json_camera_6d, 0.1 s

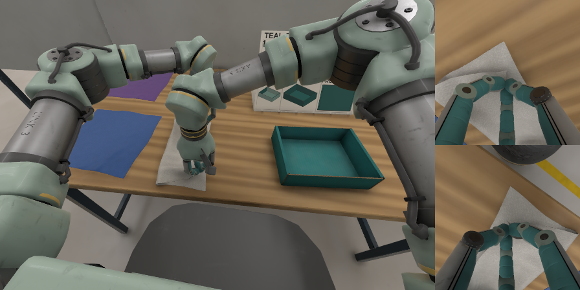R -55 69 508, -1 65 76, -100 -6 3, 0, tips 0 -4 147, 7 5 147, -8 2 147. L -51 -83 642, -2 65 76, 100 6 -3, 0, tips 0 4 148, 10 -7 147, -6 -5 147. Base. Head 9 49. Camera 1273, 0 -66 -75
{"right": {"position": [-0.055, 0.069, 0.508], "rotation": [-0.066, 0.753, -0.654, -0.998, -0.059, 0.032], "gripper": 0.000, "thumb": [0.000, -0.004, 0.147], "index": [0.007, 0.005, 0.147], "middle": [-0.008, 0.002, 0.147]}, "left": {"position": [-0.051, -0.083, 0.642], "rotation": [0.064, -0.756, 0.651, 0.998, 0.058, -0.030], "gripper": 0.000, "thumb": [0.000, 0.004, 0.148], "index": [0.010, -0.007, 0.147], "middle": [-0.006, -0.005, 0.147]}, "base": [0.000, 0.000, 0.000], "head": [0.149, 0.849]}

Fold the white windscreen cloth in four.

{"right": {"position": [-0.045, 0.079, 0.519], "rotation": [-0.066, 0.754, -0.654, -0.998, -0.050, 0.043], "gripper": 0.002, "thumb": [0.000, 0.008, 0.141], "index": [-0.008, -0.005, 0.137], "middle": [0.007, -0.004, 0.138]}, "left": {"position": [-0.041, -0.074, 0.652], "rotation": [0.065, -0.750, 0.658, 0.998, 0.049, -0.043], "gripper": 0.000, "thumb": [0.000, -0.011, 0.140], "index": [-0.005, 0.003, 0.138], "middle": [0.008, 0.005, 0.137]}, "base": [0.000, 0.000, 0.000], "head": [0.152, 0.850]}
